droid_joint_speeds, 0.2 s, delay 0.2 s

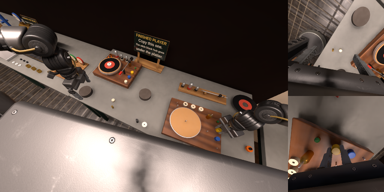R joints 80 60 -124 113 -51 -19 16, 363 -408 79, -1 1 -100, -85 -52 0, 25. L joints 109 72 -120 132 -77 -3 68, 347 429 252, 0 0 -100, 99 16 0, 110. Torso joints 874. Base. Camera 114 16 752, 47 12 -87, 25 -97 0

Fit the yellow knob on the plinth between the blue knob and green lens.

[-0.06, -0.03, 0.00, -0.07, 0.05, 0.00, -0.04, 1.00, 0.00, 0.00, 0.00, -0.01, 0.00, 0.00, 0.00, 0.00, 0.000, 0.000, 0.000, 0.00]
